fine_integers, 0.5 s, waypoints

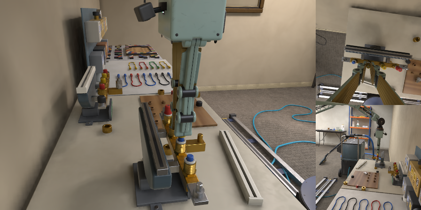R 1007 274 175, 0 0 -100, 0 -100 0, 15. Base. Camera 1117 659 379, -15 -91 -39, -99 16 1
100679,27396,17464,-31415,18,12,1546,0,0,0

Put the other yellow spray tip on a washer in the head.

100643,27389,16293,-31415,18,13,1284,3,-18,1
